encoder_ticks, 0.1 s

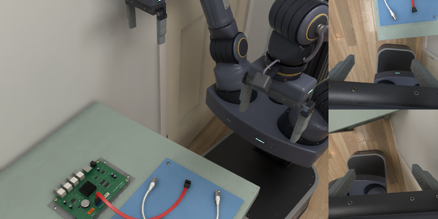R joints -8 12 12 65 -23 109 14, 420 -236 1032, 0 0 -100, 0 -100 0, 110. L joints -20 22 0 56 -20 108 15, 469 194 1022, 0 0 -100, 0 -100 0, 110. Torso joints 292. Camera 953 400 1488, -51 -54 -67, -72 69 0
1959,2187,2187,2789,1791,3285,2203,110,1824,2298,2048,2689,1822,3273,2215,110,292

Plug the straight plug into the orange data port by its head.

1970,2177,2184,2833,1797,3248,2205,110,1830,2295,2056,2703,1821,3264,2219,110,307
